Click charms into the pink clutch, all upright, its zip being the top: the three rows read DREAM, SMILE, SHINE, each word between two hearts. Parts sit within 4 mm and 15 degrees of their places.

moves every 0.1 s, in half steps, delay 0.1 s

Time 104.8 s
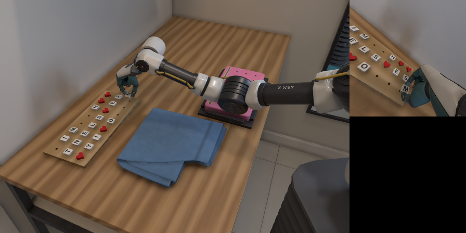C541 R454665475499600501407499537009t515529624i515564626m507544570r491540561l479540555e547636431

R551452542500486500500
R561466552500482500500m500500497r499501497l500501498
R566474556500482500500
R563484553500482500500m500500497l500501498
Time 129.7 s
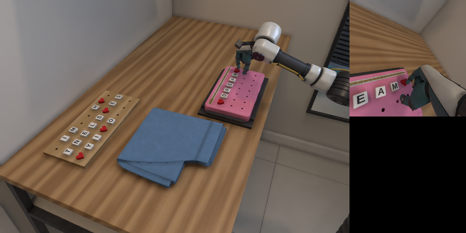C541 R568662512500600502467499594018t515523624i515570626m506543574r490540566l478540559e640640445

hold
R504510498
R504524498
R504532498
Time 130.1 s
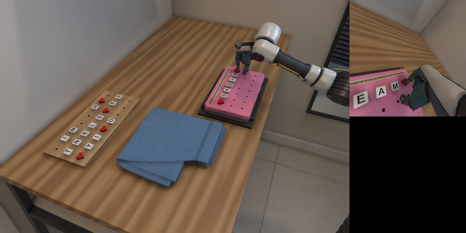C541 R568663512500600502467498594018t515523624i515570626m506543574r490540566l478540559e640640445

R504536495
R504538495
hold
Ri499501500
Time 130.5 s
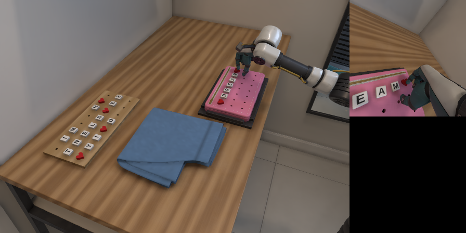C541 R568663512498600505467495594018t515523624i515569625m506544574r490540566l478540559e641641444

hold
R504534495491500496500
hold
Ri500502502
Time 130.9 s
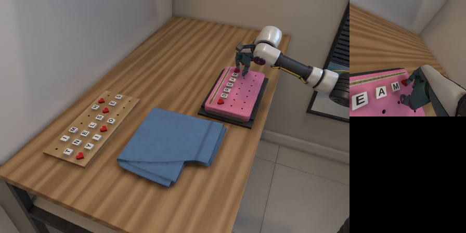C541 R567664512498600505466495594018t515523624i515569624m507544574r490540566l478540559e641641444

hold
R503516492i500503502
R502484494
R495462494494504495500
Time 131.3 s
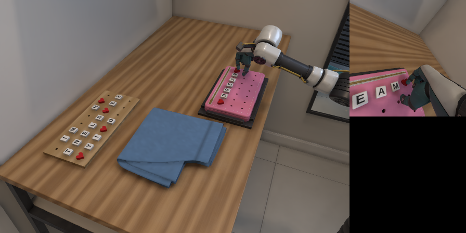C541 R568663512498600503467496594018t515523624i515570625m507544574r490540566l478540559e642641445

R483450493497510498500
R469456485498516499500i500499500
R454468478500524500500
R444480479500528500500i500498499
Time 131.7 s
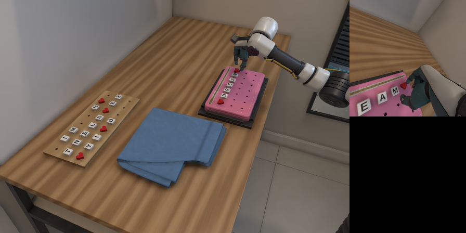C541 R562656511500600501476499597019t515523624i515571626m507544574r490540566l478540559e628639440

R438490479500530500500
R444494481500526500500
R456496482501522498500
R474494488503514500500
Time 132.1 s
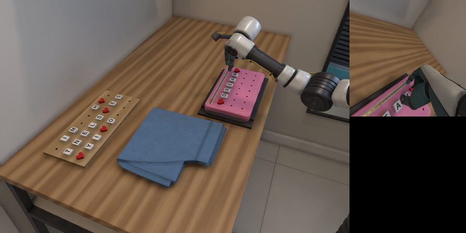C541 R552655508500600500493500600018t515523624i515570625m507544574r490540566l478540559e613635433

R490496493
hold
hold
hold
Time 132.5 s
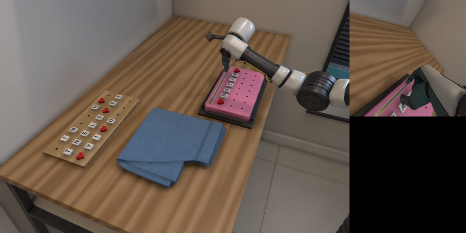C541 R549655507500600501497499600018t515523624i515570625m507544574r490540566l478540559e608632430

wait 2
B502500501
B506500505
B513499511
B521499517
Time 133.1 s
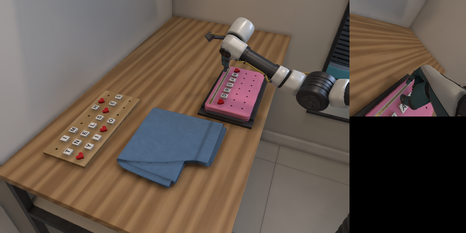C541 R548655506500600501496499600018t515523624i515570625m507544574r490540566l478540559e606632430

B528499522
B533499526
B538499530
B541499533
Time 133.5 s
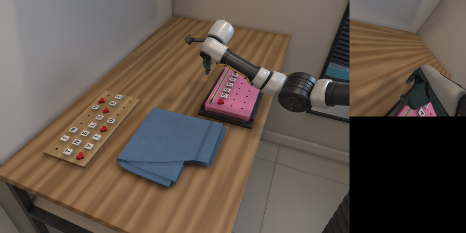C541 R526655501500600501490499599018t515523624i515570625m507544574r490540566l478540559e589632428

B544499536
B546498537
B546498538
B545499537
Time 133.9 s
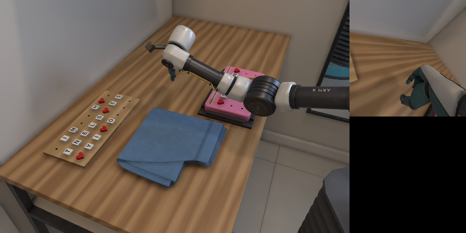C541 R490655488500600501480499598018t515523624i515570625m507544574r490540566l478540559e561632422

B544499536
B541499533
B537499530
B532499526
